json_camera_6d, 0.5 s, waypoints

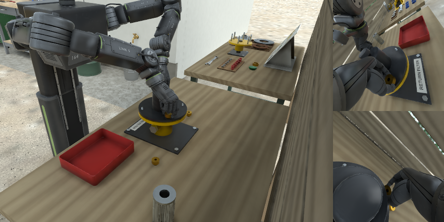R 7 9 838, -4 86 51, 82 32 -48, 11, tips 14 22 104, 13 56 104, 6 36 59, -8 33 53, -18 33 48. L -36 -73 973, -4 85 53, -10 -53 84, 10, tips 10 -24 103, 13 -58 105, 5 -37 59, -8 -34 53, -17 -33 48. Base. Camera 572, 4 -86 -51
{"right": {"position": [0.007, 0.009, 0.838], "rotation": [0.577, -0.399, 0.713, 0.816, 0.323, -0.480], "gripper": 0.011, "thumb": [0.014, 0.022, 0.104], "index": [0.013, 0.056, 0.104], "middle": [0.006, 0.036, 0.059], "ring": [-0.008, 0.033, 0.053], "little": [-0.018, 0.033, 0.048]}, "left": {"position": [-0.036, -0.073, 0.973], "rotation": [-0.994, 0.019, -0.110, -0.103, -0.531, 0.841], "gripper": 0.010, "thumb": [0.010, -0.024, 0.103], "index": [0.013, -0.058, 0.105], "middle": [0.005, -0.037, 0.059], "ring": [-0.008, -0.034, 0.053], "little": [-0.017, -0.033, 0.048]}, "base": [0.000, 0.000, 0.000]}

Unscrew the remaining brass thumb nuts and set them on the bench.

{"right": {"position": [0.007, 0.009, 0.837], "rotation": [-0.392, -0.489, 0.779, 0.919, -0.168, 0.358], "gripper": 0.000, "thumb": [0.013, 0.038, 0.100], "index": [0.015, 0.044, 0.101], "middle": [0.005, 0.036, 0.055], "ring": [-0.008, 0.034, 0.050], "little": [-0.018, 0.033, 0.045]}, "left": {"position": [-0.036, -0.073, 0.971], "rotation": [-0.415, 0.449, -0.791, -0.909, -0.250, 0.335], "gripper": 0.000, "thumb": [0.016, -0.037, 0.100], "index": [0.015, -0.042, 0.100], "middle": [0.005, -0.037, 0.055], "ring": [-0.008, -0.034, 0.050], "little": [-0.017, -0.033, 0.045]}, "base": [0.000, 0.000, 0.000]}
